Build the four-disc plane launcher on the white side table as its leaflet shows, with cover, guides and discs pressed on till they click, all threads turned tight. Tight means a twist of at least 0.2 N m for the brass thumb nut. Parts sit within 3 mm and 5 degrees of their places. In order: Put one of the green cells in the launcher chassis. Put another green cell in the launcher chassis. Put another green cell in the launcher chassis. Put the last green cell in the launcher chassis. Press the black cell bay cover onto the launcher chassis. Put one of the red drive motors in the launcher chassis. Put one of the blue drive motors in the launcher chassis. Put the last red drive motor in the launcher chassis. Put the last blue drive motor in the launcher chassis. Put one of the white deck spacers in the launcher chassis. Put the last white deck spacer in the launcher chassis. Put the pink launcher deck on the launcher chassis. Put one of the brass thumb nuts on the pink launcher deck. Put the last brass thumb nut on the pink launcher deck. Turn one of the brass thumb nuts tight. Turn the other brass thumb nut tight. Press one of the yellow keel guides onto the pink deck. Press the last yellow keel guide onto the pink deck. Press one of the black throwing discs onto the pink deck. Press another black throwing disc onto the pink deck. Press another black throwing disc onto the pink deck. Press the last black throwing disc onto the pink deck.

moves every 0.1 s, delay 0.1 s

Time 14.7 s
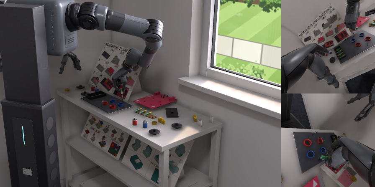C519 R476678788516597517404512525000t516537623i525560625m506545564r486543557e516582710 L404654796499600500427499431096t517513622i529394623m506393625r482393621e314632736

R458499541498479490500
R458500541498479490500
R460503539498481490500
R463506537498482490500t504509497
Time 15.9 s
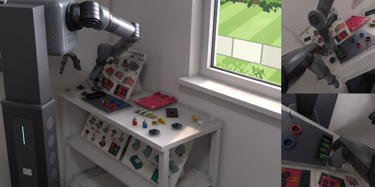C519 R444684819531592526412538470000t517537623i525560625m506545564r486543557e491592753 L404654796499600500427499431096t517513622i529394623m506393625r482393621e314632736

R498516499502501502500
R499517499502501502500
R500513499
R500509500
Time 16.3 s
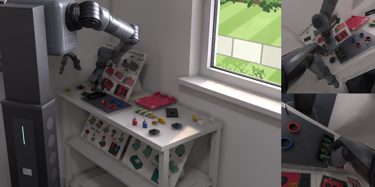C519 R443689819529592527411536472000t517537623i525560625m506545564r486543557e490595752 L404654796499600499427499431096t517513622i529394623m506393625r482393621e314632736

R499506500t502507498i499493497
R499503500t501502499i500497499
Rt499500500i500501500
Rt500499500i500502501
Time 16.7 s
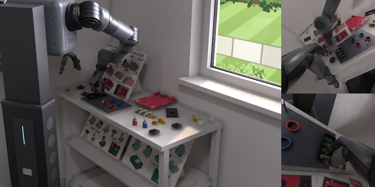C519 R443692819529592527411536472000t517536623i525560624m506545564r486543557e489597752 L404654796499600500427499431096t517513622i529394623m506393625r482393621e314632736

Rt500499500i500503500
hold
Rt500498500i500500499
Ri500499500
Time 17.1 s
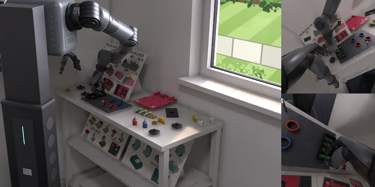C519 R442693819529592527411536472003t517535623i525563624m506545564r486543557e489597752 L404654796499600499427499431096t517513622i529394623m506393625r482393621e314632736

R501500500
R501495500
R501489500
R500481500t500497500m500499503r500499502
R500477500m500499507r500499505
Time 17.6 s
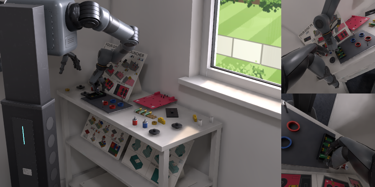C519 R443691819529592527411536472004t517533623i525562624m506545564r486543557e490596751 L404654796499600499427499431096t517513622i529394623m506393625r482393621e314632736

R500483500i500501500m500498507r500499505
Rm500500507r500499505
Rm500500505r500499505
Rr500499504
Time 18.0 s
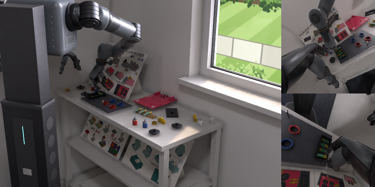C519 R443684819529592527411536472006t517531623i525562624m506543571r487542562e493592751 L404654796499600499427499431096t517513622i529394623m506393625r482393621e314632736

R500499500500501500500r500499503 L499500501
R501492498 L493500505500499500500
R505485494500503502500t500499500 L484500510500498500500
R516485484501508505500 L474500518500496500500
